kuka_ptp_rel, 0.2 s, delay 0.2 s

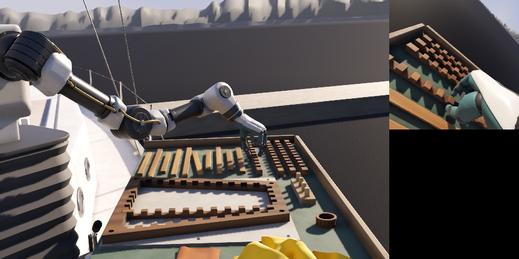R joints 47 10 52 -21 -71 48, 641 -407 21, 1 -1 -100, 62 -78 2, 10, tips 15 30 125, 15 64 125, 7 44 74, -10 40 66, -22 40 59. Torso joints 391. Base. Camera -659 -1269 448, 74 63 -21, 64 -77 -5

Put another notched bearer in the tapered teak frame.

GRIP(0.0)
SET_thumb({thumb_x 0.9, thumb_y 6.2, thumb_z -2.5})
SET_index({index_x 1.3, index_y -5.9, index_z -2.5})
SET_middle({middle_x 0.0, middle_y 0.0, middle_z -2.1})
SET_ring({ring_x 0.1, ring_y -0.1, ring_z -1.8})
